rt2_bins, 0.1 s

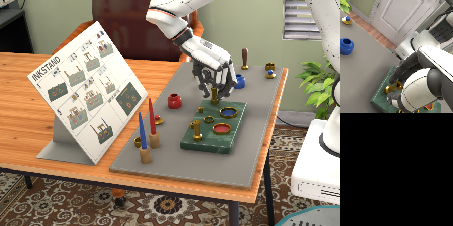R 470 -31 821, 1 2 -100, -98 -21 -1, 21, tips 21 45 177, 34 88 178, 9 88 178, -14 58 87, -30 55 80. Camera -6 1199 1513, 40 -77 -50, -91 -41 -8

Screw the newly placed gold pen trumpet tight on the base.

0 128 127 128 128 128 170 215 128 128 128 128 128 128 128 128 128 128 128 128 128 128 129
